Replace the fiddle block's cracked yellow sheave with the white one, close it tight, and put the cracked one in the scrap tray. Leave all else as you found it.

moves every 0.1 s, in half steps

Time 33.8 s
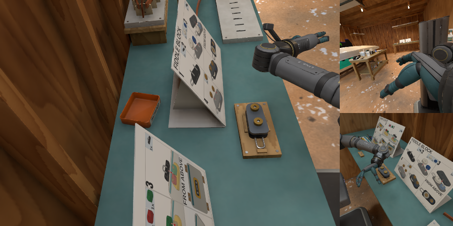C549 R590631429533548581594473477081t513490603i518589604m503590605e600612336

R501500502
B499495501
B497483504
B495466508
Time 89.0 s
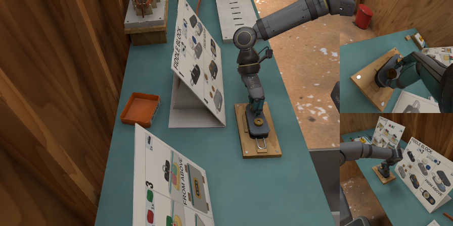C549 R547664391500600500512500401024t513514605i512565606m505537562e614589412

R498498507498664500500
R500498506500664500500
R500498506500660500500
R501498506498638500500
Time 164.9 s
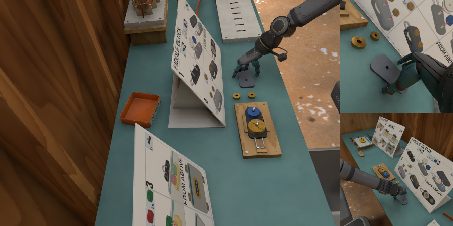C549 R551677443500600500400500502052t512496604i513586605m505536558e635581424

hold
Ri500498500m500500503
hold
Rm500500501
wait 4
R498502500
hold
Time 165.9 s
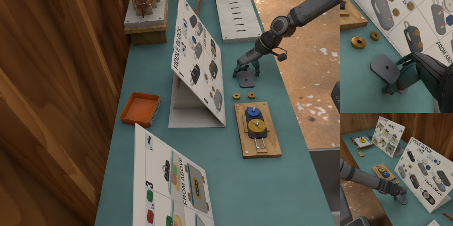C549 R551677443500600500400500502049t512497604i513582605m505536562e635581424

hold
hold
R500470500
R499438496500504500500
R499402482500518500500
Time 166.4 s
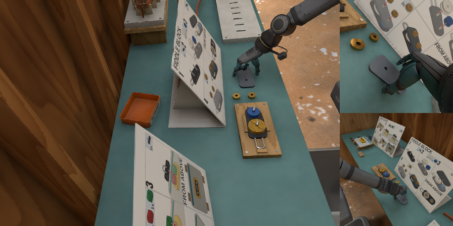C549 R551675443500600500400500502049t512497604i513582605m505536562e636580422

R498390461500534500500
R500412444500548500500
R500444434500556500500
R499474430498560500500
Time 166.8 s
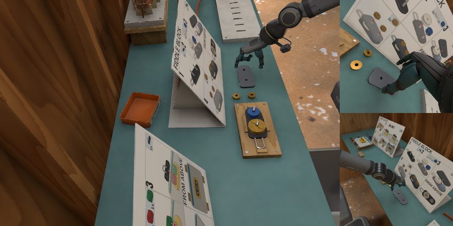C549 R551660435501600500403501523049t512497604i513582605m505536562e641575409

R497488431498562500500
R497494424498568500500
R497494414500578502500
R496492402502588501500
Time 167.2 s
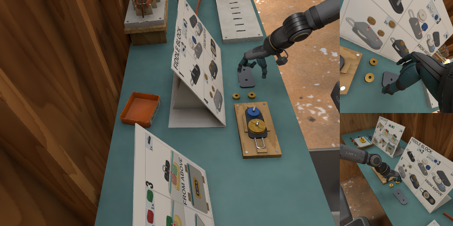C549 R551659425501600499414502550049t512497604i513582605m505536562e643574403

R495492390501600510500
R498492377498610523500e450514459
R502496370496614540500t500502500i500498500
R506498370496608559500t500509501i500492501m500500499
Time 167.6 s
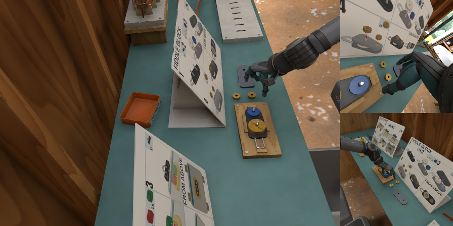C549 R551657405492600499458497591049t512498604i513581605m505536562e636576398

R508500378497598571500t500503500i500497500m500501500
R509502388500588581500t500508501i500493501m500500499
R507506407502574574500t500498500i500502500m500500501e467528428
R507508432503554559500e488528414
